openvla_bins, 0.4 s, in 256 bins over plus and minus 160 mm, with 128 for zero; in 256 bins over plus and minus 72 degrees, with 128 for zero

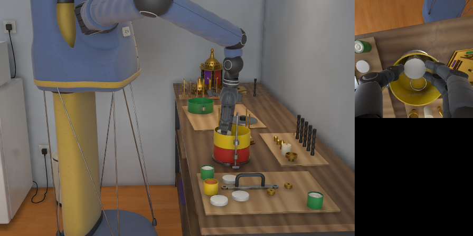R 186 47 1749, -9 95 29, 17 -28 95, 48, tips 0 -35 177, 15 36 178, -15 35 178. Base. Camera 677, 0 -96 -29

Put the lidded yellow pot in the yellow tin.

128 128 128 128 128 128 55 128 123 129 128 132 129 128 131 129 128 128 128
